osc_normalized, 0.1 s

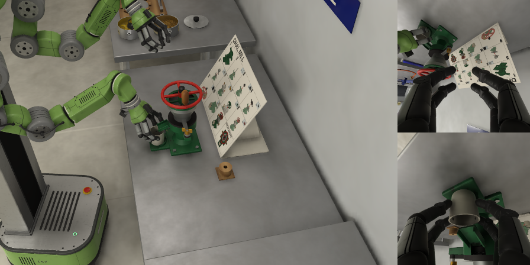R 547 -37 55, 50 -12 -86, 25 97 1, 42, tips 18 -28 146, 18 29 146, -18 30 146, -18 -28 146. L 552 198 300, 62 -35 -70, 50 87 1, 29, tips 18 22 146, 18 -23 146, -18 -23 146, -18 22 147. Base. Camera 761 -1245 1290, -3 70 -71, 100 5 1

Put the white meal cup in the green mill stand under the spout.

[-0.002, 0.002, -0.006, -0.011, 0.009, 0.000, 0.58, 0.000, 0.000, 0.000, 0.000, 0.000, 0.000, 0.000, 0.000, 0.000, 0.000, 0.000, 0.000, 0.000, 0.000, 0.000, 0.000, 0.000, 0.000, 0.54, 0.000, 0.000, 0.000, 0.000, 0.000, 0.000, 0.000, 0.000, 0.000, 0.000, 0.000, 0.000, 0.000, 0.000, 0.000]
